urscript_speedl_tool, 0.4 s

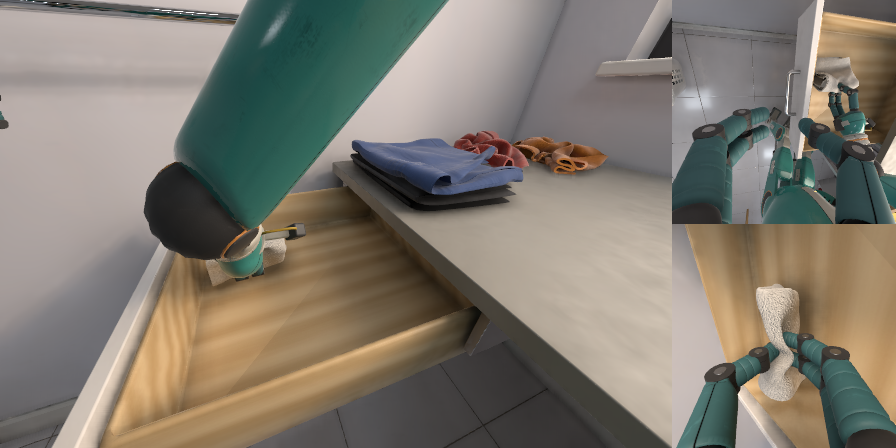R -149 241 300, -24 70 67, 24 71 -66, 0, tips 0 -12 144, 12 4 146, -12 5 146. L -360 25 229, 19 98 7, 92 -20 33, 32, tips 0 25 146, 12 -24 146, -12 -24 147. Base. Head 14 32. Camera 977, 0 52 85, 100 0 0

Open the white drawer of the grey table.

speedl(in_tool([0.001, 0.068, 0.007, 0.10, 0.00, 0.01]), a=5) # right
rq_move(255) # right
set_thumb([0.000, 0.000, 0.000]) # right
set_index([0.000, 0.000, 0.000]) # right
set_middle([0.000, 0.000, 0.000]) # right
speedl(in_tool([0.000, 0.000, 0.000, 0.00, 0.00, 0.00]), a=5) # left
rq_move(190) # left
set_thumb([0.000, 0.000, 0.000]) # left
set_index([0.000, 0.000, 0.000]) # left
set_middle([0.000, 0.000, 0.000]) # left
set_base([0.000, 0.000, 0.000])
set_head([0.00, 0.00])
